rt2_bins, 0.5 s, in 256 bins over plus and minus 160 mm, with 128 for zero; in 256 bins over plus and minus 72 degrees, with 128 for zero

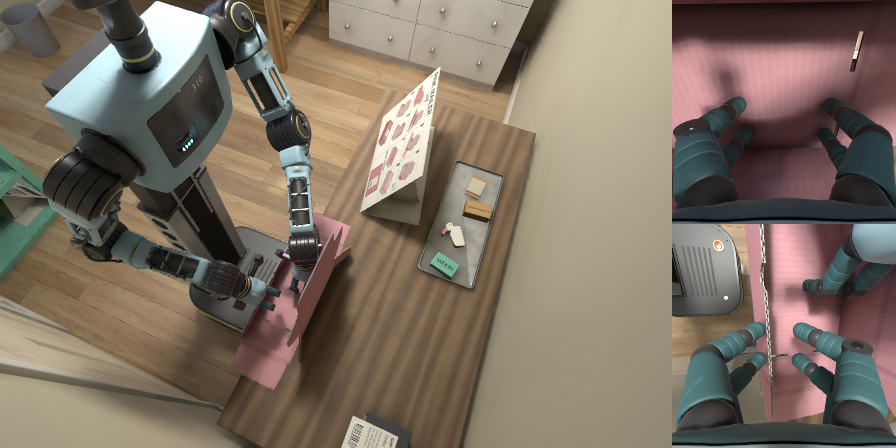R 310 -184 74, 24 21 -95, 97 0 24, 26, tips 19 -26 130, 19 16 127, -19 16 127, -19 -27 130. L 381 -72 17, 0 0 -100, 1 100 0, 75, tips 19 46 131, 19 -45 131, -19 -44 131, -19 46 131. Base. Camera 609 -398 1113, -19 43 -89, 91 41 0

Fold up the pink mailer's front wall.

0 147 127 109 128 131 128 192 128 129 128 128 128 128 128 128 128 128 130 127 128 128 128 128 128 128 79 128 127 128 128 126 128 128 127 128 128 128 128 128 128 128
